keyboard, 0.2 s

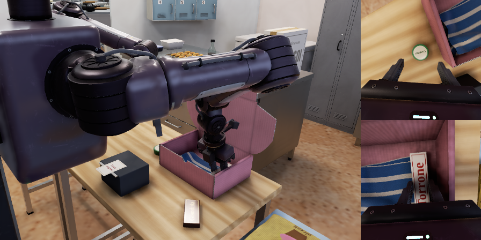R 141 562 835, 20 96 19, 68 0 -73, 34. L -73 495 1013, 14 99 3, 23 0 -97, 76. Base. Camera 603, 1 41 91, 100 -3 0

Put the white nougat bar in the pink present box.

R> f10 z11
